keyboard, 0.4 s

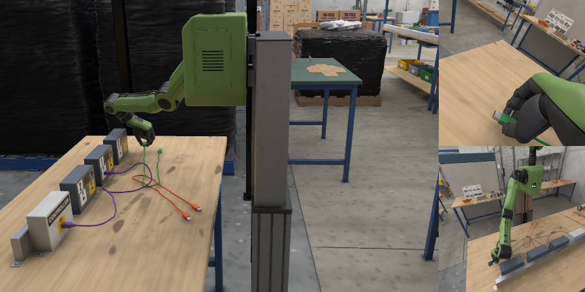R -337 604 1692, 0 99 11, 99 -1 11, 10, tips 15 33 124, 24 58 125, 6 58 126, -10 41 57. Base. Camera 645, -1 35 94, 100 2 0

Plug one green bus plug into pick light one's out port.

> d1 r11 i6 q15 j6 x10
